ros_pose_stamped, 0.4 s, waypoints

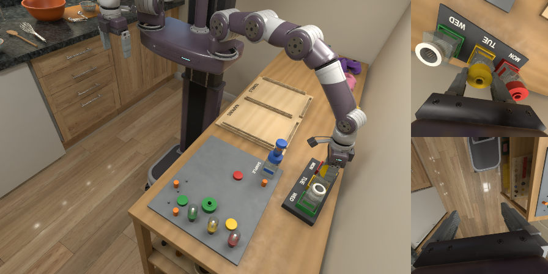R 326 -127 1196, 0 0 -100, 0 100 0, 94. L 216 743 993, -3 15 -99, -98 -19 0, 51. Base. Camera 940 590 1641, -65 -31 -69, -52 85 10
right_pose: {position: {x: 0.3258, y: -0.1271, z: 1.1959}, orientation: {x: 0.000, y: -1.000, z: 0.000, w: 0.001}}
right_gripper: {position: 0.0940}
left_pose: {position: {x: 0.2157, y: 0.7429, z: 0.9930}, orientation: {x: -0.770, y: 0.633, z: 0.058, w: 0.050}}
left_gripper: {position: 0.0512}
base: {forward: 0.0000, left: 0.0000, turn_left: 0.000}

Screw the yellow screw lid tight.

right_pose: {position: {x: 0.3254, y: -0.1269, z: 1.1961}, orientation: {x: 0.000, y: -1.000, z: 0.000, w: 0.001}}
left_pose: {position: {x: 0.2157, y: 0.7429, z: 0.9930}, orientation: {x: -0.501, y: 0.862, z: 0.036, w: 0.066}}
left_gripper: {position: 0.0459}
base: {forward: 0.0002, left: 0.0007, turn_left: 0.000}
